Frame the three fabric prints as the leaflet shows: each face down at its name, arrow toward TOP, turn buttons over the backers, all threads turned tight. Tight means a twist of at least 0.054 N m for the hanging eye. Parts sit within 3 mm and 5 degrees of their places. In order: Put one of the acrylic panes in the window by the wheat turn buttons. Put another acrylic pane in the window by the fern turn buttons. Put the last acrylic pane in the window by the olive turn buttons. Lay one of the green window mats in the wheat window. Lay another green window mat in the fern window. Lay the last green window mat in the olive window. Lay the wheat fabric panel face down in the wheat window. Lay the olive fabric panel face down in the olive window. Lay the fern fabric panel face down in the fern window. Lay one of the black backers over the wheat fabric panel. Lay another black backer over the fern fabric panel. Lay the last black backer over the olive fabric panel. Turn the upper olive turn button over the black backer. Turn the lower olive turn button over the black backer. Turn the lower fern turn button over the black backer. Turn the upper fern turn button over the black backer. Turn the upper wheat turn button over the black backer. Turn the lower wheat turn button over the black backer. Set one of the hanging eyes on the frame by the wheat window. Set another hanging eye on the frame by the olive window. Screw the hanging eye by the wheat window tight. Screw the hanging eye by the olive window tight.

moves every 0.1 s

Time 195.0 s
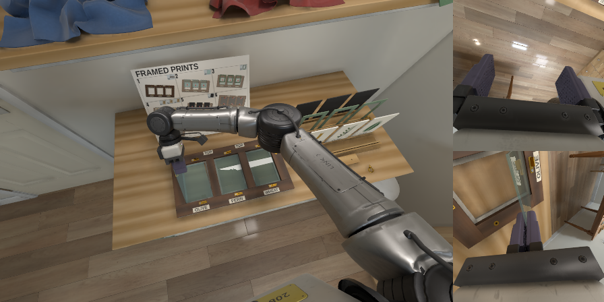C566 R464642294517577438517436425002e536595309 L407559216500600500594500534094e399510134 E480566

R503507500499500502524
R501505500
hold
hold
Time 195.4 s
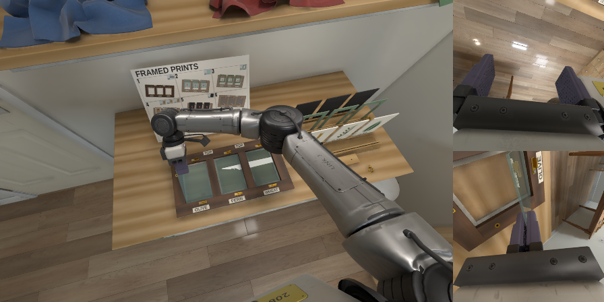C566 R464644294515577437518436426004e537596308 L407559216500600500594500534094e399510134 E480566

hold
hold
hold
hold
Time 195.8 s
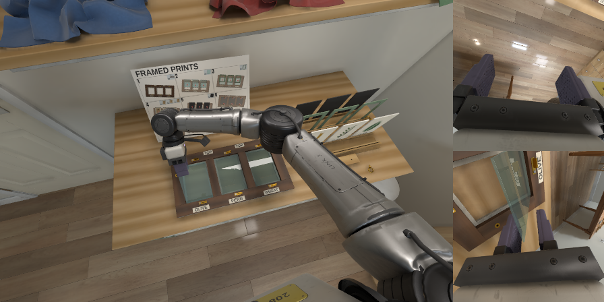C566 R464644294515577437518436426026e537596308 L407559216500600500594500534094e399510134 E480566

R500502501
R498513508
R497525515
R496530516
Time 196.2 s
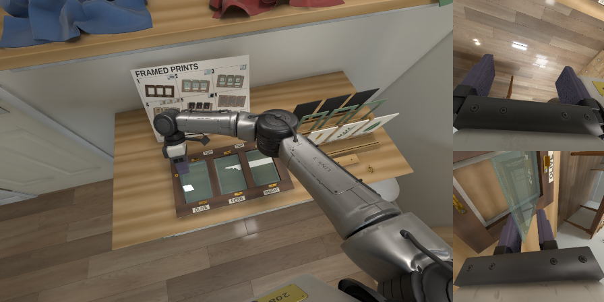C566 R463651298515576437518435426026e534598307 L407559216500600500594500534094e399510134 E480566

R497531513
R498528510
R498524508
R498514508
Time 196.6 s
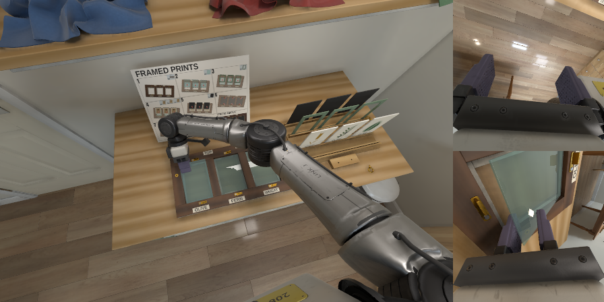C566 R462662302515576437518435426026e528602302 L407559216500600500594500534094e399510134 E480566

R497505509
R497499511
R497496510
R498493508
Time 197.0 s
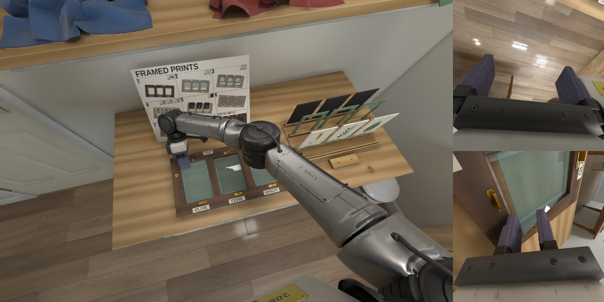C566 R461661306515576437518435426026e524602300 L407559216500600500594500534094e399510134 E480566

R499489507
R500481503e505488508
R501476498
R502477494
